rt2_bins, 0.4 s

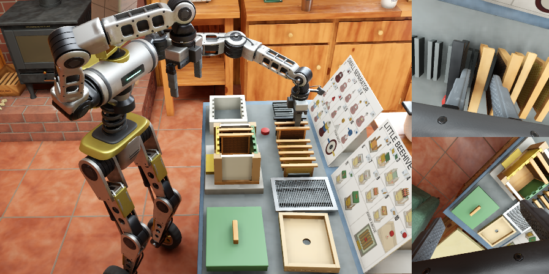R 393 -90 1307, 0 0 -100, 0 100 0, 110. L 569 406 915, 0 0 -100, 50 -86 0, 30. Base. Camera 963 -895 1877, -42 67 -61, 86 51 -4

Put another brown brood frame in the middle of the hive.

0 128 128 128 128 128 128 0 128 128 128 128 128 128 255 128 128 128
